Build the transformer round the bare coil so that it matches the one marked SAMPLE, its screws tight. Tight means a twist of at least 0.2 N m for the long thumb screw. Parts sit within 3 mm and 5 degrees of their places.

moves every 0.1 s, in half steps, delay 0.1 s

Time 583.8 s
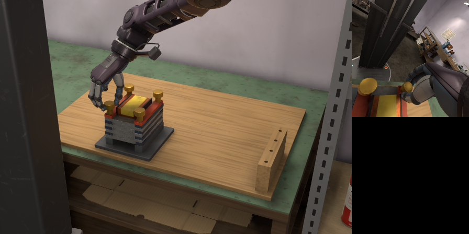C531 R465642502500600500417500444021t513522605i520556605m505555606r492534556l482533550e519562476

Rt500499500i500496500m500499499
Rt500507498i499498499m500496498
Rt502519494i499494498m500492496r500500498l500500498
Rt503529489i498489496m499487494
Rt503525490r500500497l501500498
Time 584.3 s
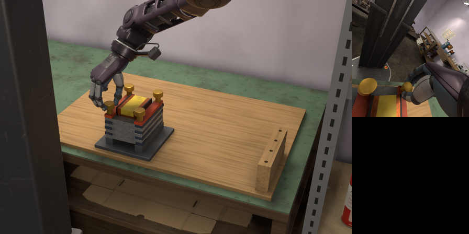C531 R465642502500600500417500444017t513524604i520555605m505554605r492534554l482533549e519562476

Rt502521493i499490497m500488495l501501498
Rt502519493m500489495r500500498
Rr500500498l500500498
Rt502520493i498491497m500489496r500500498l500500498
hold
R496500498500502500500r500500498l500500498
R498500498500508500500
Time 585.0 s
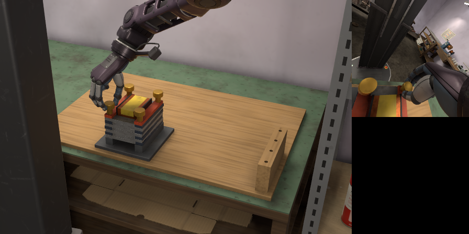C531 R465642502500600500417500444017t513524604i520555605m505553606r492533551l482533545e519562476

R498498498500514500500
R498500498500518500500t502521492i499490497m499489495r500501498l500501499
R496500498500520500500t503523492m499488495
R496498500500520500500t504524491i498489497m499487494l500501499
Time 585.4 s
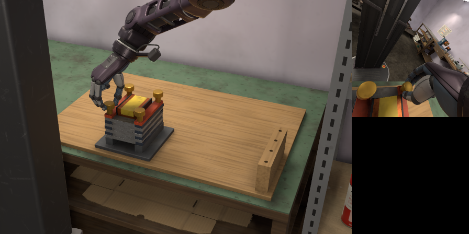C531 R465642502500600500411500453017t511524604i520554605m505553606r492534549l482534544e521562474

R496498500500518500500t505527489i498488496m499486493r500501499l500501499
R496500500500518500500t507528488m499485493
R496500500500518500500
R496498500500512500500r499501499
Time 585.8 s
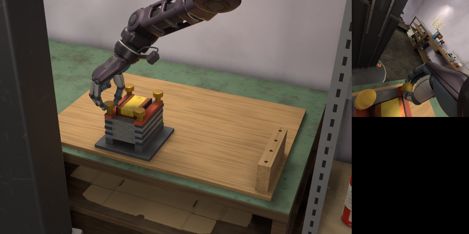C531 R465642502500600499407500464016t509524604i521553605m505553605r492535547l482535543e523562473

hold
hold
R496500498502508500500t509528488i497488495r500501500
R496498498502516500500
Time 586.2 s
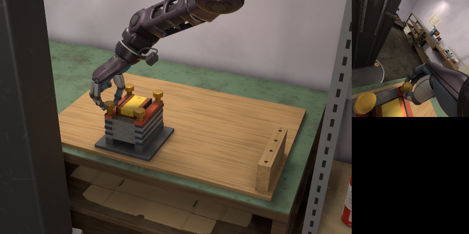C531 R465642502500600499405500469016t509525604i521553605m505553605r491536547l482535543e524562471

R496498500500512500500
Rt511528488
hold
Rt512529488
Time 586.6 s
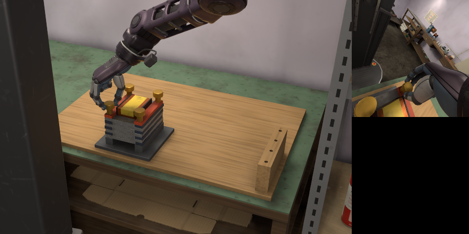C531 R465642502500600500403500476015t509525604i521553604m505553605r491536547l482535543e525563470

R496498500500502500500
R496498500500510500500t513529487i496488495
R496498500500516500500
hold
R498500496
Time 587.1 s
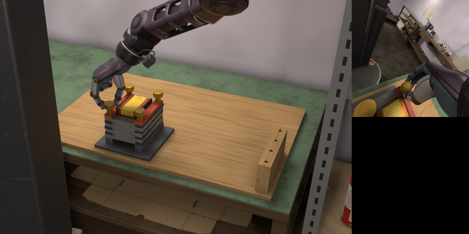C531 R465642502500600500402500482015t510524604i520554605m505551605r491536547l482535543e526563470

Rt512529487i498486495m500489494
hold
R498500494500502498500
R498500492500508498500e508494500
R498500492500514500500
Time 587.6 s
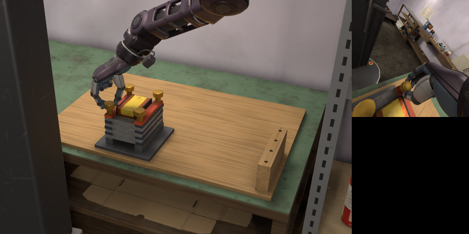C531 R465642503500600500401500484015t511525604i520554605m505550604r491536547l482535543e526562470

R498498492500512500500
hold
hold
R496500494500508500500t513529487i497485494m500490495
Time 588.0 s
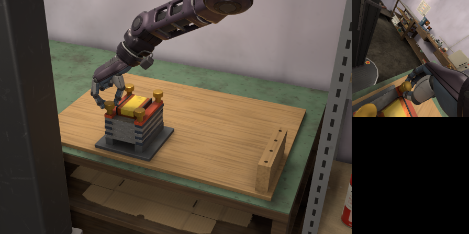C531 R465642503500600500401500490015t510525604i520554605m505550604r491536547l482535543e527562469

R496500494500514500500
R498498492498512500500
hold
hold
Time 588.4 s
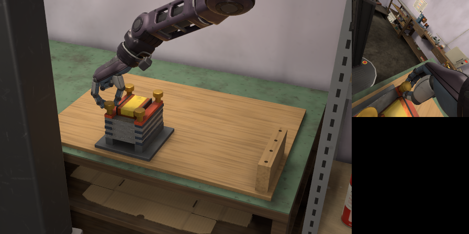C531 R465642503500600500400500497015t510525604i520554605m506550605r491536547l482535543e528562468

R498500492500508498500
R498500492500514498500t514529487
R498500492500512500500
hold
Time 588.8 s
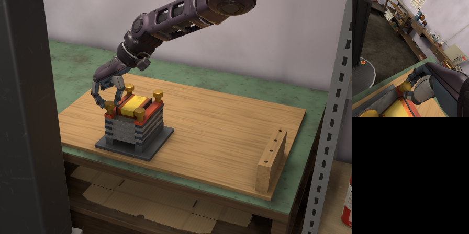C531 R465642503500600500400500501015t510525604i520554604m506550605r491536547l482535543e529562468

hold
R496500492498508498500t515529486
R497500490498514498500
R497500490500512500500
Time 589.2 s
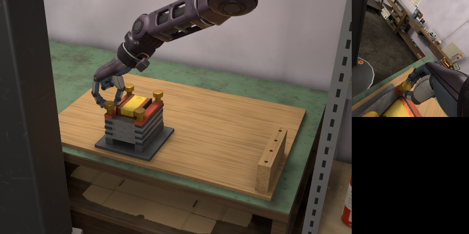C531 R465642503500600500400500507014t511525604i519554604m506550604r491536547l482535543e529562467

hold
hold
R497498490t511522491i498488496m499493497
R497496488t504508498i499496499m500498499
R495494490t500499500i500501500m500501500
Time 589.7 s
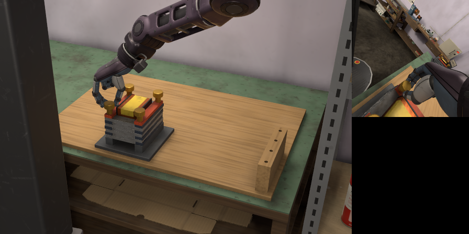C531 R465642503500600501401500511014t511526604i519555605m506549604r491536547l482535543e530562466

R495494490t501497500i500503500m500503500
R497492490t501495500i500505500m500505500
R498492494t503491500i501510501m500514500r500498502l500499503
R498488498t503491500i501506501m500514500r500499502
